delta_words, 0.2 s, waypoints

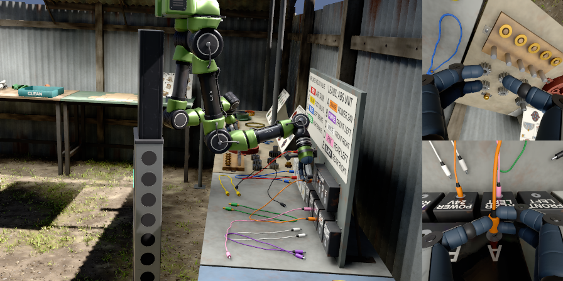R 415 583 1726, 15 99 0, -4 0 100, 4, tips 0 -9 126, 12 12 130, -12 12 131. L 148 574 2414, 25 96 9, -35 0 94, 24, tips 0 21 129, 12 -20 130, -12 -20 131. Base. Camera 766, 1 24 97, 100 -5 0

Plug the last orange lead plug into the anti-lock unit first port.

R right 17 up 2 near 1 ccw 1 close 4t500514490i500485491m500484490 L away 1 ccw 1 open 1t500500499i500499500m500500500 B500500500
